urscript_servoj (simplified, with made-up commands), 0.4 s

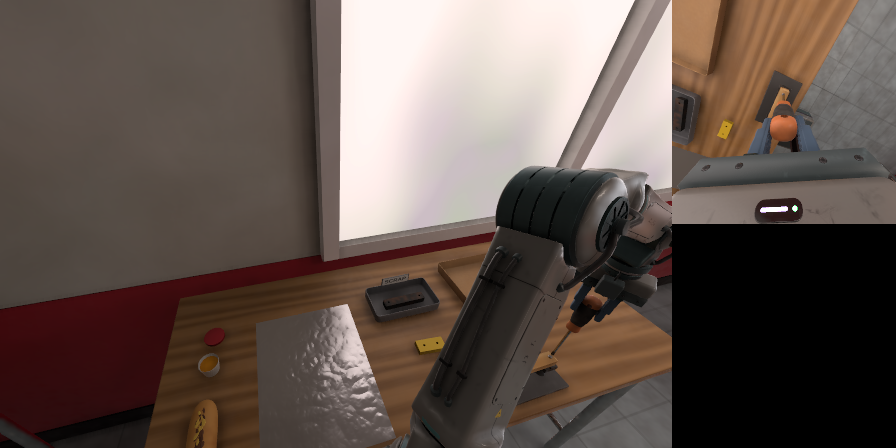R joints 50 31 -31 88 17 66 158, 234 -514 262, -1 1 -100, -88 -48 0, 32. Torso joints 600. Base. Camera 8 124 769, 78 -24 -57, -29 -96 0
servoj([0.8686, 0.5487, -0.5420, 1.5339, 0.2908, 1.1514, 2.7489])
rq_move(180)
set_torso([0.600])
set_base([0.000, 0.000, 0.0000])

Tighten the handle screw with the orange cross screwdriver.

servoj([0.9646, 0.5132, -0.4015, 1.5320, 0.2091, 1.1475, 2.1059])
rq_move(255)
set_base([0.000, 0.000, -0.0001])
